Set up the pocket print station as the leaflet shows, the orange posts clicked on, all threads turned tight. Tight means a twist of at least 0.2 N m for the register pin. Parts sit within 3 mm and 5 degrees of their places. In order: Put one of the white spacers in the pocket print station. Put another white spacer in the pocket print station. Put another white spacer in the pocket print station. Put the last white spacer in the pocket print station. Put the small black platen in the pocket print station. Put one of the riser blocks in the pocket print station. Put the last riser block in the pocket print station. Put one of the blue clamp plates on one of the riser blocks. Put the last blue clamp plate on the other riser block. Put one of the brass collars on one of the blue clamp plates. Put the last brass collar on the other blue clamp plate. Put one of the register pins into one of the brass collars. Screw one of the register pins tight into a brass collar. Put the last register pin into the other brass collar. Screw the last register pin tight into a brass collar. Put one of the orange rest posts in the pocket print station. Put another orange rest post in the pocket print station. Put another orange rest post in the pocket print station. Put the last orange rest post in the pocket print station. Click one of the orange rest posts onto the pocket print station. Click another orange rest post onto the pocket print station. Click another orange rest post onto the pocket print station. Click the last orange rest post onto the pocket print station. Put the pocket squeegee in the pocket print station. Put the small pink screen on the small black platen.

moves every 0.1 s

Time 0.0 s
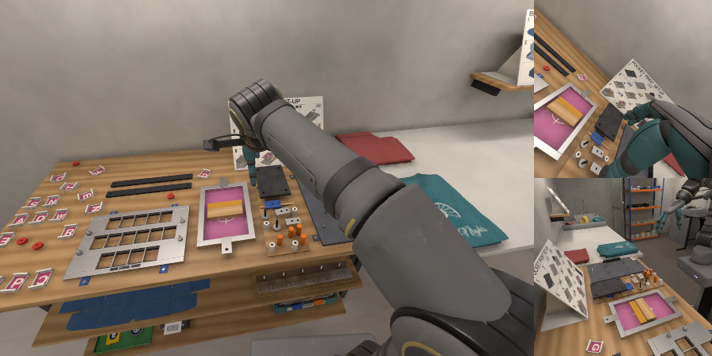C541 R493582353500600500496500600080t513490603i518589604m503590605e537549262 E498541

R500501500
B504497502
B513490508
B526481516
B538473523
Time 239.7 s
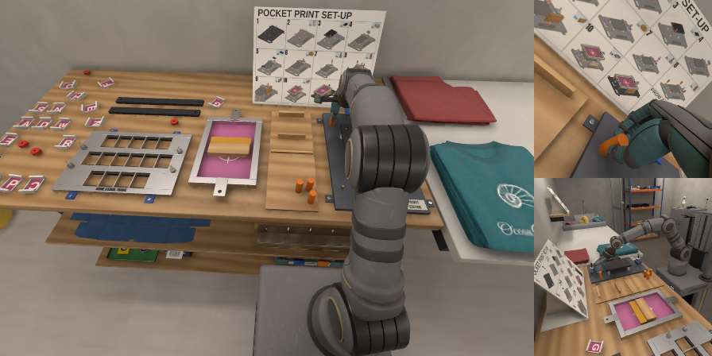C554 R556624403500600503522497597011t513527604i518551605m503551605e540559301 E503554

hold
hold
hold
R500501500
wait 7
Rt502508498i500494498m500497499
Rt500502500i500498500m500499500
Rt500499500i500501500m500501500
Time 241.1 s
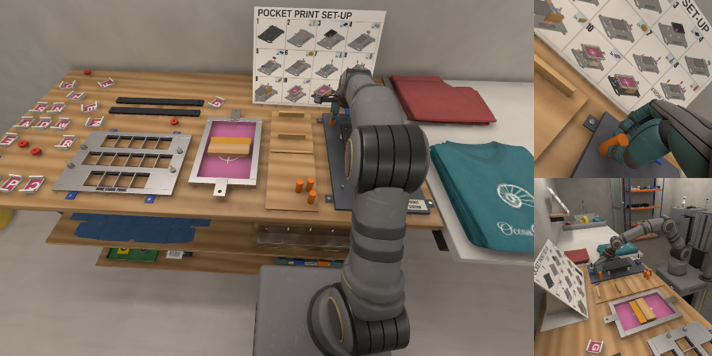C554 R556624403500600503522497597011t513527604i518551605m503551605e540559301 E503554

Rt500499500i500501500m500502500
Rt500498500i500502500m500502500
Rt500498500i500503500m500503500
Rt500494500i500507500m500507500
hold
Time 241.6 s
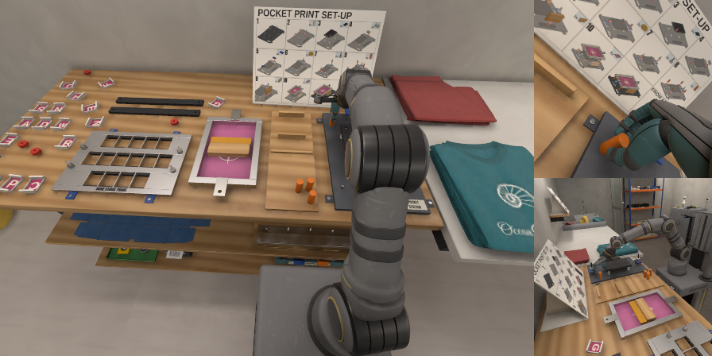C554 R556624403500600503522497597019t512523604i518555605m503555605e540559301 E503554

hold
hold
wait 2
R500497500
R500485499
R498473494500501500500
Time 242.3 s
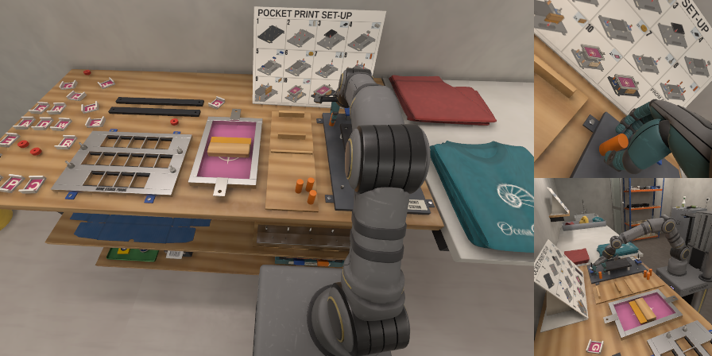C554 R556623403500600503522497597027t512519604i518560605m503559605e540559300 E503554

R492471474500506500500
R484476452499511500500
R477486433499516500500
R473494422499520501500
R472499418499523501500
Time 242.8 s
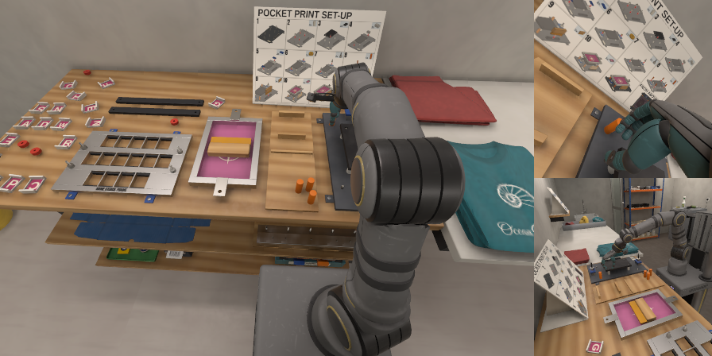C554 R550614386500600503535497593027t512519604i518560605m503559605e537550284 E503554

R471502416498525501500
R471502416498527500500
R472502416498527500500
R472501416499526499500
R473500417499525499500
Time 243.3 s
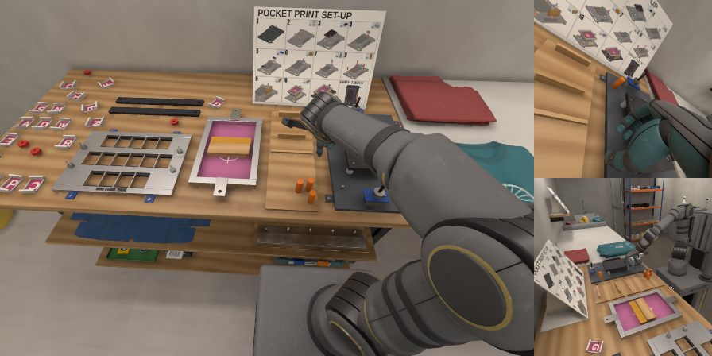C554 R539615354499600501564500577027t512519604i518560605m503559605e548546261 E503554

R474501422499521499500
R477505430499517499500
R484515449499512500500
R490522468
R496521484499504500500
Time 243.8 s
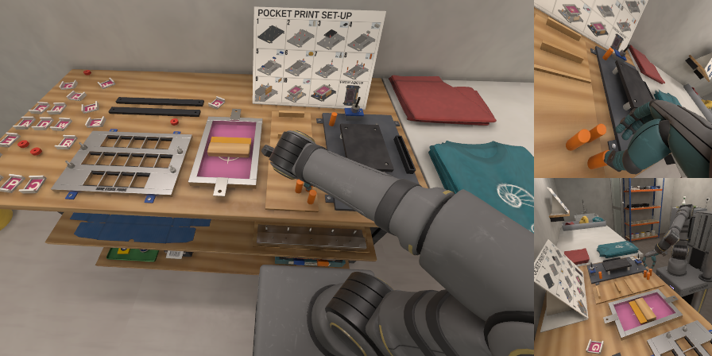C554 R531617330500600501579500561027t512519604i518560605m503559605e555548251 E503554

hold
hold
hold
hold
R500503500
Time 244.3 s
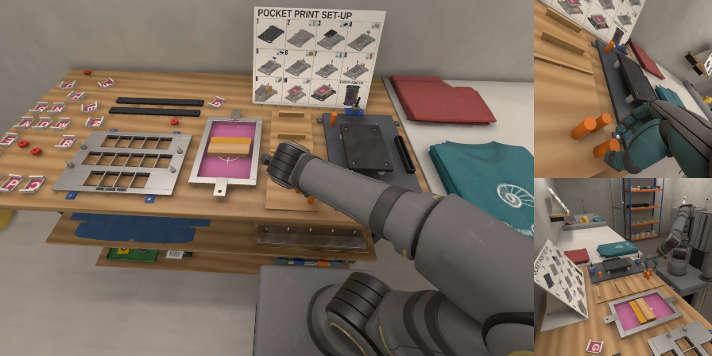C554 R530620328500600500580500560027t512519604i518560605m503559605e555548251 E503554

R500510500
R501517500
R501517500
hold
hold
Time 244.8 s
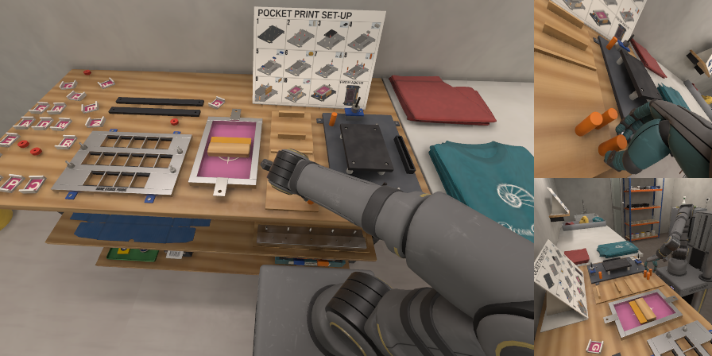C554 R531625328500600500580500560027t512519604i518560605m503559605e554547252 E503554

hold
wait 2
Rt500505500i500495500m500495500
hold
Rt500505500i500495500
Rt500504500i500495500m500495500
